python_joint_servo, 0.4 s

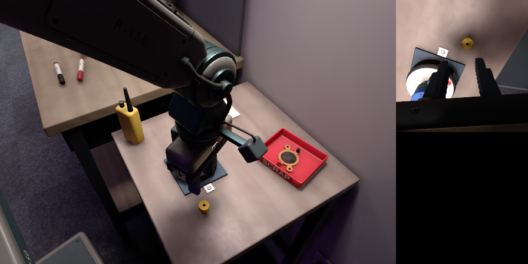R joints 58 30 42 116 -28 44 -103, 465 -180 94, 0 0 -100, -97 -25 -1, 34. Torso joints 360. Base. Camera 281 -396 511, 44 53 -73, 75 -66 -2
arm.servo_j([1.015, 0.523, 0.736, 2.026, -0.493, 0.772, -1.806])
arm.gripper.move(0.034)
torso.move(0.360)
base.move(0.000, 0.000, 0.000)

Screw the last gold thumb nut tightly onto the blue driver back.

arm.servo_j([1.006, 0.573, 0.681, 2.046, -0.550, 0.706, -1.793])
